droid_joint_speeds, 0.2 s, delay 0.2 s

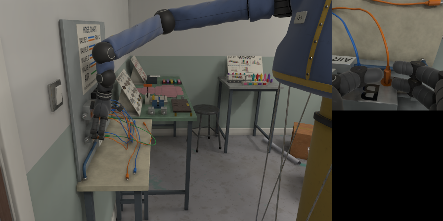R joints 81 35 -100 80 -70 -15 56, 909 -284 145, 16 -8 -98, 21 98 -4, 14, tips 0 -19 159, 15 17 160, -15 17 160. Torso joints 912. Base. Camera 870 772 606, -22 -92 -32, -97 23 1

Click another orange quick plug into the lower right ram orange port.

[0.05, 0.17, 0.09, 0.21, -0.16, 0.01, 0.33, 0.91, 0.000, 0.000, 0.000, 0.000, 0.000, 0.000, 0.000, 0.000, 0.000, 0.000, 0.000, 0.000, 0.00]
